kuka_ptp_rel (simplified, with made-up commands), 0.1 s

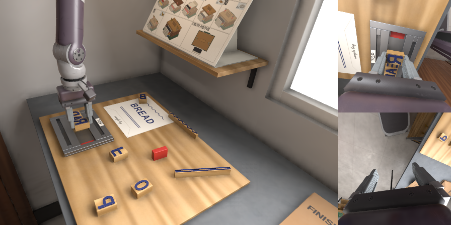R joints -25 28 11 124 0 18 25, 346 -51 286, 0 0 -100, 0 100 0, 94. L joints 83 46 54 93 1 -12 63, 89 429 71, -1 -1 -100, -54 -84 1, 45. Torso joints 893. Base. Camera 569 -28 514, -31 78 -54, 91 40 6

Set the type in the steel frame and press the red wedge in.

L: PTP_REL {A1 0.07, A2 0.55, A3 -0.01, A4 -0.49, A5 0.00, A6 -0.04, A7 -0.07}
L: GRIP(32.7)
